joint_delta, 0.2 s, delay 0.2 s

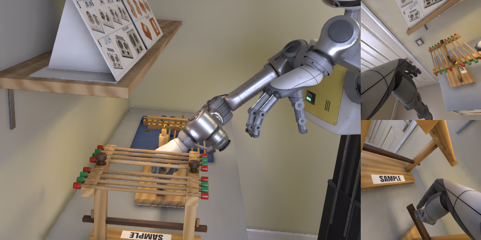R joints 50 16 -62 92 10 -85 56, 675 22 137, 12 -21 -97, 97 24 7, 0, tips 16 37 134, 18 55 135, 7 49 67, -11 46 60. L joints 22 86 7 130 79 -89 46, 519 431 460, 0 0 -100, -100 0 0, 104, tips 9 10 133, 25 -112 135, 6 -113 135, -11 -113 131. Torso joints 892. Base. Camera 975 1227 755, -27 -91 -31, -96 26 6

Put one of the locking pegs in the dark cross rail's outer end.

R498504490495500511509500t506537482i508466479m500500500r500500501 L503501498499501500500500 B500500500
